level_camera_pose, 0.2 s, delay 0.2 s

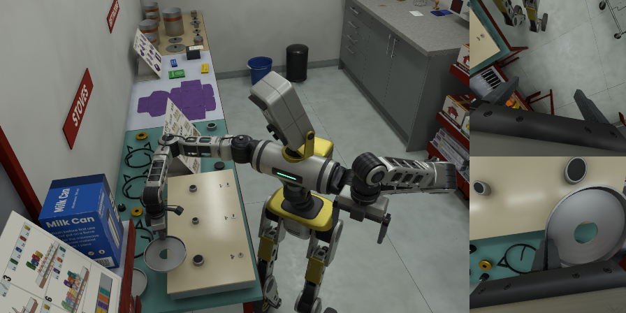R -345 1116 978, -1 100 0, 21 0 -98, 4. L 274 795 690, 0 100 0, 85 0 -53, 110. Base. Camera 1285, -4 61 79, 100 6 0
R414779495499600500521500402004 L569699422500600500585500447110 B500500500

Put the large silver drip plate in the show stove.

R436780499500600500529500404000
